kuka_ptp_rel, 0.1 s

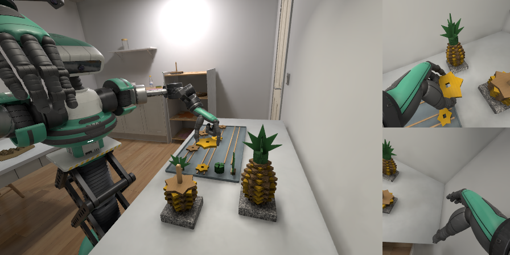R joints 120 47 -69 83 -101 99 -147, 548 -248 428, 0 0 -100, 100 0 0, 96, tips 15 -12 123, 21 106 124, 4 106 125, -13 107 122, -28 104 102. L joints 93 62 -80 109 64 -61 76, 577 182 177, 11 -39 -91, -97 -26 -1, 41, tips 15 -10 124, 15 -87 126, 6 -45 63, -10 -42 56, -22 -42 51. Torso joints 250. Base. Camera 887 -351 468, -54 76 -35, 83 56 -7

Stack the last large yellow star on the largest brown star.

L: PTP_REL {A1 0.39, A2 -3.11, A3 0.36, A4 0.02, A5 -1.20, A6 -2.18, A7 2.60}
L: GRIP(26.1)
